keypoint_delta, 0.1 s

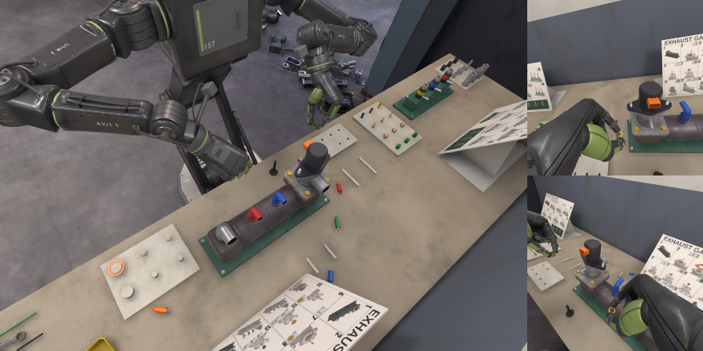R -19 601 407, 24 90 36, 83 0 -57, 2, tips 16 34 124, 16 59 125, 7 43 67, -10 42 60, -21 40 54. L 184 594 547, -24 90 -36, -83 0 55, 2, tips 16 -33 124, 16 -57 125, 7 -44 67, -10 -42 59, -21 -41 53. Base. Camera 821, 5 85 53, 100 -6 0

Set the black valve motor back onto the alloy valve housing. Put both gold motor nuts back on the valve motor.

R550479491495500502490500511t500502500i500497499m500501500r500500500l500500500 L525481477514499489508499498t500496499i500504499m500500500r500500499l500500500
